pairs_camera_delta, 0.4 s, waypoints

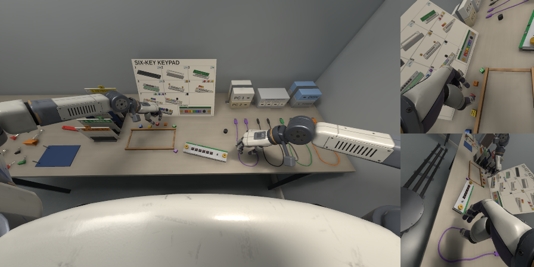R 200 78 583, 0 53 85, -96 -25 16, 22, tips 15 29 124, 24 65 125, 6 66 125, -10 40 66, -21 39 59. L -234 -69 712, 0 53 85, -76 55 -35, 12, tips 15 -28 125, 15 -65 125, 6 -44 74, -10 -40 66, -22 -39 60. Base. Head 0 58. Camera 629, 0 -53 -85

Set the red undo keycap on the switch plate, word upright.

R: position x=+0 y=+0 z=+0 grip=-1 thumb thumb_x=-1 thumb_y=+1 thumb_z=+0 index index_x=+0 index_y=+0 index_z=+0 middle middle_x=+0 middle_y=+0 middle_z=+0 ring ring_x=+0 ring_y=+0 ring_z=-1 little little_x=+0 little_y=+0 little_z=+0 | L: position x=-27 y=-12 z=+23 rotation rx=+0.2 ry=-16.1 rz=-26.3 grip=+1 thumb thumb_x=+0 thumb_y=+0 thumb_z=+0 index index_x=+0 index_y=+0 index_z=+0 middle middle_x=+0 middle_y=+0 middle_z=+0 ring ring_x=+0 ring_y=+0 ring_z=+0 little little_x=+0 little_y=+0 little_z=-1 | base forward=+0 left=+0 turn_left=+0.0 | head pan=+0.1 tilt=+0.0
